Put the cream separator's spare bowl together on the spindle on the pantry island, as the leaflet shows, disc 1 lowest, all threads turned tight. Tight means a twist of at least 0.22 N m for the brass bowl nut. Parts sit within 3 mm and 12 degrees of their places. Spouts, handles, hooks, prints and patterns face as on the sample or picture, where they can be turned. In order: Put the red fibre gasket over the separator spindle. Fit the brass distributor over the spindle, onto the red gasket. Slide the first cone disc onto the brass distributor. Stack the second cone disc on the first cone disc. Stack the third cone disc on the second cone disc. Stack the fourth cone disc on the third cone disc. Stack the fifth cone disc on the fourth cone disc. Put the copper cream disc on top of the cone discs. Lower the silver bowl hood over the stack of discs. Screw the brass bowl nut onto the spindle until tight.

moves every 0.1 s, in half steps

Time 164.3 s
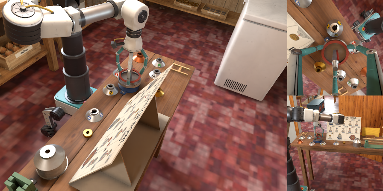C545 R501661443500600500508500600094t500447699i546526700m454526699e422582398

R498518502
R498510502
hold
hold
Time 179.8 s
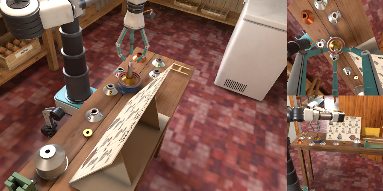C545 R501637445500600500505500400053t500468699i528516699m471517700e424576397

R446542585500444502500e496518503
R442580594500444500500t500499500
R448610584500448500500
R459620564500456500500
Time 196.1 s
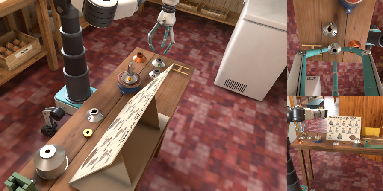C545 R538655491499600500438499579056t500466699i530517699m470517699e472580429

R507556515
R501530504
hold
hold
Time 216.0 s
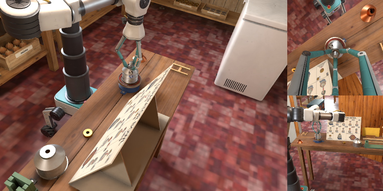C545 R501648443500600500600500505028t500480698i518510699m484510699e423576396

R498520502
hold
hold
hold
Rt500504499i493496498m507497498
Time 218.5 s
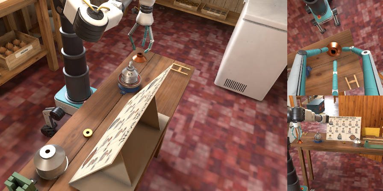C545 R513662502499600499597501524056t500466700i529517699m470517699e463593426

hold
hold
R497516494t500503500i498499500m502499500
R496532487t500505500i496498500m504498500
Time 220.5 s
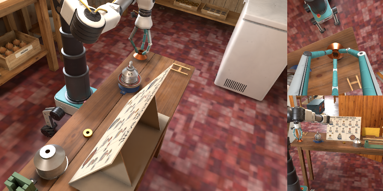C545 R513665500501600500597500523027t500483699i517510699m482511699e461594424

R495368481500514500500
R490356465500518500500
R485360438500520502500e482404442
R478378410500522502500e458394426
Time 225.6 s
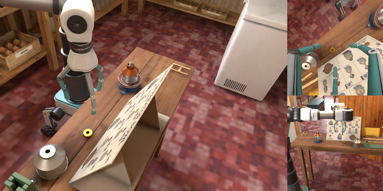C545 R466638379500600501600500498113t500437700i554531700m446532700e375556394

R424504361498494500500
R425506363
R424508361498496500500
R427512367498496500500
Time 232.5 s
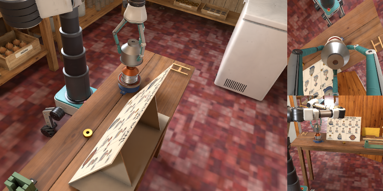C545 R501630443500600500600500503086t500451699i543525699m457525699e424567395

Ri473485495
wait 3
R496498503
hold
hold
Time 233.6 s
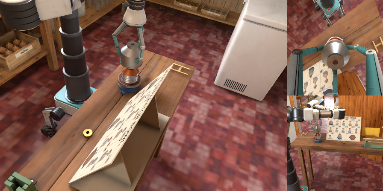C545 R501634443500600500600500503086t500451699i543526699m457525699e424569395

R498582502
R498590502
R498586502
R499570504
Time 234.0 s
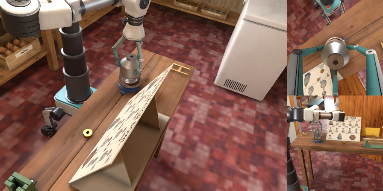C545 R501649443500600500600500503086t500451699i543526699m457525699e423575396

R499552504
R498536502
R498524502
R498514502
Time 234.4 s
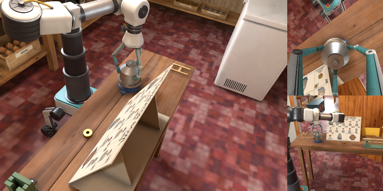C545 R501656443500600500600500503086t500451699i543526699m457525699e422579397

R498504502
hold
R499496504
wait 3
R498496502t500518498
Rt500509500i482489499m517491499
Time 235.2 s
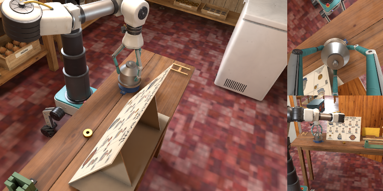C545 R501657443500600500600500503086t500451699i543526699m457525699e422579397

Rt500490504i504502504m496502504
Rt500470503i524514503m475514503
Rt500461500i533519500m467520500
Ri527515497m473515497
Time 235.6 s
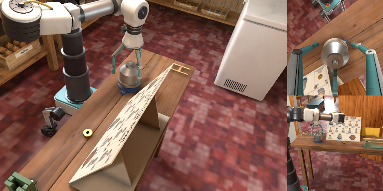C545 R501657443500600500600500503142t500421702i565538703m434538703e422579397

Rt500483497i518510496m483510496
Ri509505498m491505498
Ri505503499
R498494502t500503500i497498500m503498500e497490496
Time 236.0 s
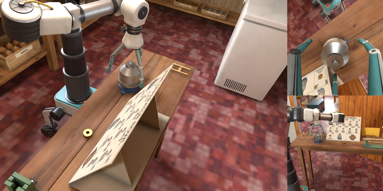C545 R501657443500600500600500503175t500404700i583548699m417548699e422579397

R499474504t500509500i491495500m509495500
R500448502500496500500t500512500i490494500m510494500
R499416504500486500500t500511500i490494500m509495500
R498394498500472500500t500511500i490494500m510494500
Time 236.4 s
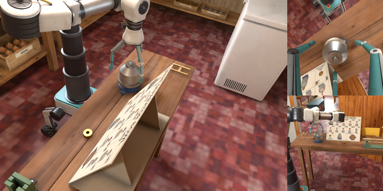C545 R501650443500600500600500506152t500418700i571541700m428541700e423576396

R488404480500454500500t500511500i490494500m510495500
R475432452500438502500t500511500i490494500m510495500
R456478414500428502500t500511500i490494500m510494500
R443512386500426502500t500511500i490494500m509494500
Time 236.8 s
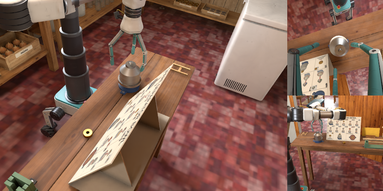C545 R498638436500600500593500537122t500433700i558533700m442534700e417569394

R434538368500424500500t500511500i490494500m510494500
R431550362500424500500t500511500i490494500m510494500
R432554360500422500500t500511500i490494500m510494500
R432554360498422500500t500511500i489494500m510494500
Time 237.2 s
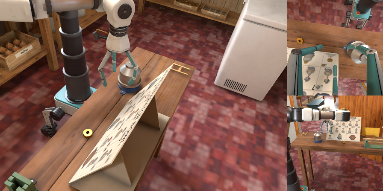C545 R486646413500600501569500573092t500448700i545525700m454526700e398566392

R432554360498422500500t500512495i489494492m510494495
R432554360498422498500t500512485i489494482m510494486
R432554360498424498500t500512475i490494471m510494475
R433556364498428498500t500508484i496498491m507496488
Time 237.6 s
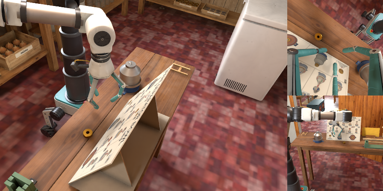C545 R475655389500600500530500595056t500465683i528516680m470517684e385563392

R440570381498438500500t500506498i495497499m507496497
R453584405498452500500t500502492i499500493m501499491e496504501
R469580441498470500500t500502497i497499496m502499497
R485566470498484500500t500506497i493496497m506497498
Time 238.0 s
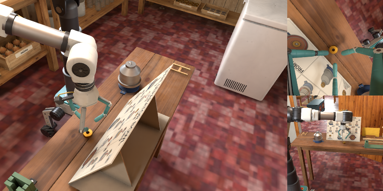C545 R466669371500600501500499600046t500470672i525514672m475514673e383563393

R494540491t500499498i502501500m499501498
R496520501t500502496i498498496m503498495
Rt500506495i493496494m507496494
Rt500497500i503502500m496502500
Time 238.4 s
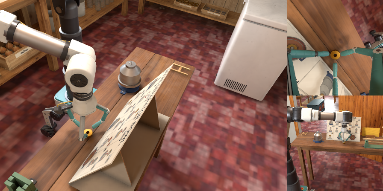C545 R465674370499600500497500600035t500475669i520511669m480512671e384565393

Rt500500498i501501498m499501497
Rt500495499i507504499m493504498
Rt500498498m497502497
hold
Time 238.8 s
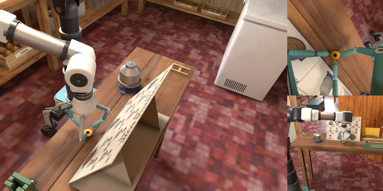C545 R465674370500600500497500600043t500472668i524514668m476514668e384565393

hold
R503516506
R503534508500500498500
R503542508
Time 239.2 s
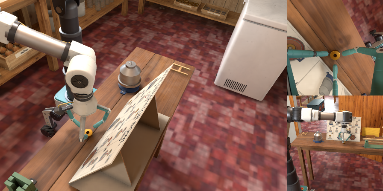C545 R466677370500600500497500600047t500470667i526515668m474515667e385566393

R501536504
R499522504
hold
hold
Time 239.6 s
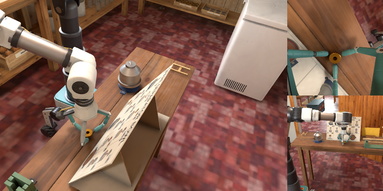C545 R466682370500600500497500600047t500470667i526515668m474515667e386567393

hold
R498496502
hold
hold
hold
R500496502
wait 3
Rt500503500i497498500m502499500
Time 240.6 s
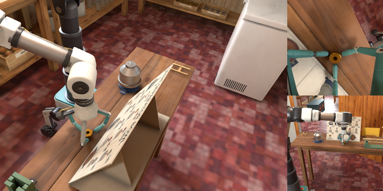C545 R466682370500600500497500600047t500470667i526515668m474515667e386567393

Rt500508500i492496500m507496500
Rt500512500i489494500m510494500
Rt500503500i499499499m502499500
Rt500501498i497498497m502499498
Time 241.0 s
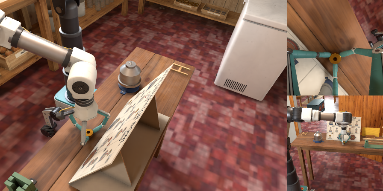C545 R466682370500600500497500600032t500478668i519512669m480512668e386567393

Rt500505495i493495494m506496495
Rt500508495i490494494m510494494
hold
Ri491495496
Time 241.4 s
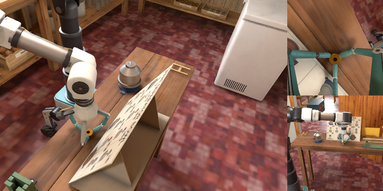C545 R466682370500600500497500600030t500479666i518511666m481511666e386567393

hold
hold
R498476502500498500500
R499450504500496500500
R501412508500484500500
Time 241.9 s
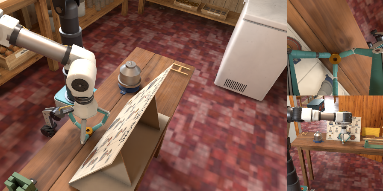C545 R466678370500600500496500600030t500479666i518511666m481511666e385566393

R505384515500468500500i490495496
R512364530500446500500t500508496i489494495m511494495
R521360549500428500500t500510495i487493494m512493494
R531372574500416502500
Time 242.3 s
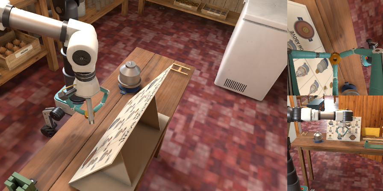C545 R469656375501600500465501594030t500479665i518511666m481511666e380561393

R541390594500412502500
R551418615500410502500
R559442628500410500500
R563468637500408500500e564512493
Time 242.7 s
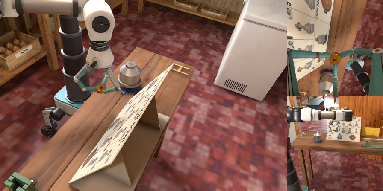C545 R478643394500600499423501563030t500480665i518511666m481511666e385561392

R564484641500410500500
R564494641500410500500
R564496643500410500500
R564496643502410500500
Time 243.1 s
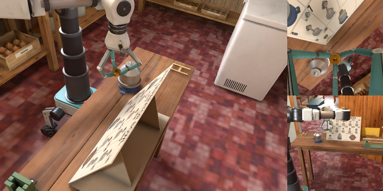C545 R489642417500600499401500515030t500480665i518511666m481511666e399564391

R562496641502416500500
R558498632502430500500e602520516
R551500617500446500500t500509496m513492493
R538508587500468500500
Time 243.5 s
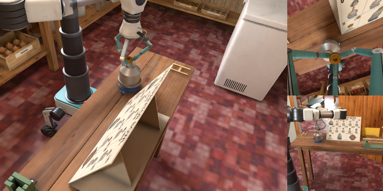C545 R498642436500600500402500478030t500480665i518510666m481511666e417568394

R522514555500484500500
R509514527
hold
hold
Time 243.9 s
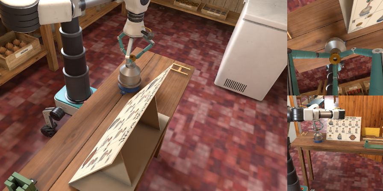C545 R501644443500600500404500471030t500479665i518510666m481511666e424571395

hold
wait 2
R496506503
R497514505i486494493
R497518505
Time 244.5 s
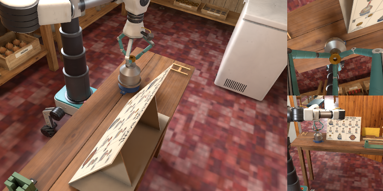C545 R501646443500600500404500471030t500479665i518511666m481511666e423571395

R499514504
R500508502
hold
hold
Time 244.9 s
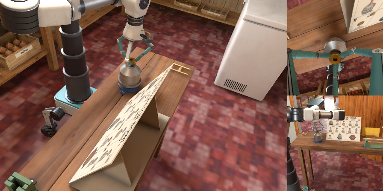C545 R501648443500600500404500471030t500479665i518511666m481511666e423572396

hold
R499498504500546500500
R499498504500592500500
R498498502500628500500
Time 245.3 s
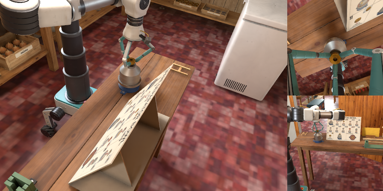C545 R501648443500600500401500483030t500479665i518511666m481512666e423573396

R498498502500638500500
R499496504500640500500e494506499
R499496504500642500500
R499496504500642500500
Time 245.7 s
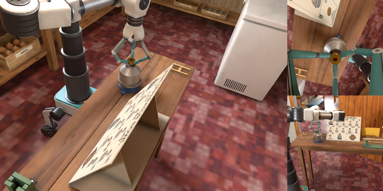C545 R501648443500600500425500566030t500479665i518511666m481511666e423575396

R499498504498642500500
R499496504498642500500
R501498504498642500500
R501496504500642500500e494508501
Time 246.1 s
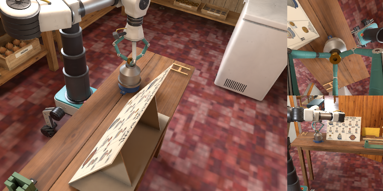C545 R501648443500600500498500600030t500479665i518510666m481511666e423577396

R501496504500642500500
R500496502500642500500
R500496502498644500500
R500496502498644500500
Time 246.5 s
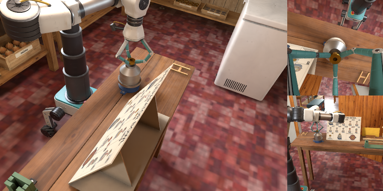C545 R501648443500600500572500569030t500479665i519510666m482511666e422579397

R500496502498642500500
R500496502500642500500e494508501
R500496502500642500500
R500496502500642500500
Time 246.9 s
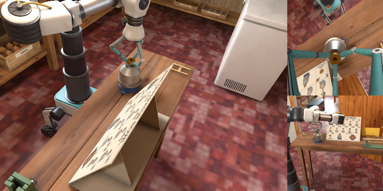C545 R501648443500600500600500494030t500479666i518510666m482511666e422581398

R498496502500642500500
R498496502500642500500
R498496502500642500500t500509496i486496494
R498496502500642500500e494512503
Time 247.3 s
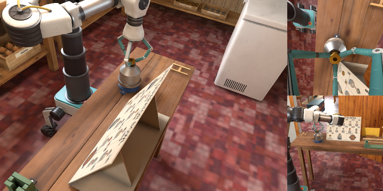C545 R501648443500600500563500423030t500479666i518510666m481511666e422585399

R498496502500644500500
R498496502500644500500
R498496502500636500500
R498496502500596500500
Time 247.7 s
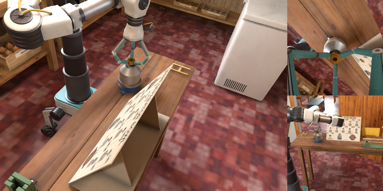C545 R501648443500600500486500401030t500479666i518511666m481511666e421587400

R498496502500552500500i486495493m512491492
hold
hold
hold
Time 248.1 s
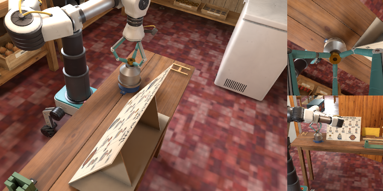C545 R501648443500600500464500407030t500479666i518511666m481511666e421588400

hold
R499498504500498500500t500505498i493497497m506496496
R499498504500494500500t500501500i499500500m501500500
R498498502500488500500t500499500i501500500m499500500
R498498502500478500500t500498500i501501500m499501500
